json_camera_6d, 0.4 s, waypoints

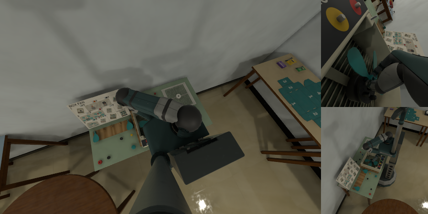R -83 147 978, -4 -4 100, -100 5 -3, 3, tips 17 34 124, 16 59 126, 6 45 62. Base. Camera 1791, 0 -36 -93
{"arm": {"position": [-0.083, 0.147, 0.978], "rotation": [0.045, 0.998, 0.041, -0.998, 0.046, -0.033], "gripper": 0.003, "thumb": [0.017, 0.034, 0.124], "index": [0.016, 0.059, 0.126], "middle": [0.006, 0.045, 0.062]}, "base": [0.000, 0.000, 0.000]}

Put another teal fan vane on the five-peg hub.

{"arm": {"position": [-0.083, 0.148, 0.982], "rotation": [0.044, 0.998, 0.042, -0.998, 0.045, -0.032], "gripper": 0.000, "thumb": [0.018, 0.049, 0.119], "index": [0.018, 0.043, 0.121], "middle": [0.006, 0.045, 0.062]}, "base": [0.000, 0.000, 0.000]}
